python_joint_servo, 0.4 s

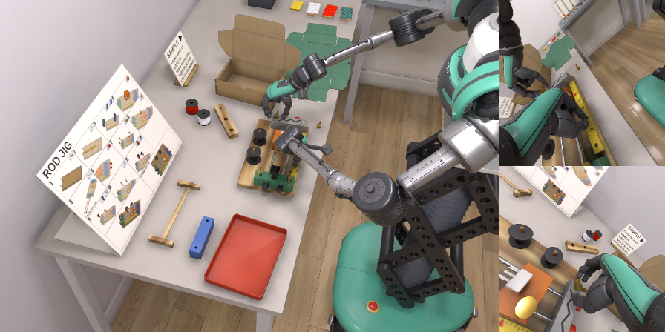R joints 41 33 -60 89 21 -62 52, 537 -121 75, -1 -1 -100, 100 4 -1, 29, tips 15 25 124, 24 69 125, 7 69 125, -10 40 66, -21 39 59. L joints 48 33 -71 80 87 -54 -59, 434 44 45, 0 0 -100, 1 100 0, 0, tips 14 -40 124, 17 -51 125, 6 -44 68, -10 -41 61, -21 -40 55. Torso joints 376. Base. Camera 315 1056 1157, 17 -64 -75, -96 -27 1
right.servo_j([0.713, 0.571, -1.056, 1.545, 0.373, -1.076, 0.906])
right.gripper.move(0.029)
right.move_thumb(0.015, 0.025, 0.124)
right.move_index(0.024, 0.069, 0.125)
right.move_middle(0.007, 0.069, 0.125)
right.move_ring(-0.010, 0.040, 0.066)
right.move_little(-0.021, 0.039, 0.059)
left.servo_j([0.830, 0.574, -1.247, 1.405, 1.523, -0.939, -1.026])
left.gripper.move(0.000)
left.move_thumb(0.014, -0.040, 0.124)
left.move_index(0.017, -0.051, 0.125)
left.move_middle(0.006, -0.044, 0.068)
left.move_ring(-0.010, -0.041, 0.061)
left.move_little(-0.021, -0.040, 0.055)
torso.move(0.376)
base.move(0.000, 0.000, 0.000)

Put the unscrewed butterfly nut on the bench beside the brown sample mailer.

right.servo_j([0.706, 0.553, -1.047, 1.538, 0.336, -1.113, 0.963])
right.gripper.move(0.021)
right.move_thumb(0.015, 0.029, 0.124)
right.move_index(0.024, 0.065, 0.125)
right.move_middle(0.007, 0.064, 0.125)
left.servo_j([0.822, 0.567, -1.248, 1.389, 1.527, -0.934, -1.040])
left.move_thumb(0.015, -0.044, 0.123)
left.move_index(0.018, -0.047, 0.124)
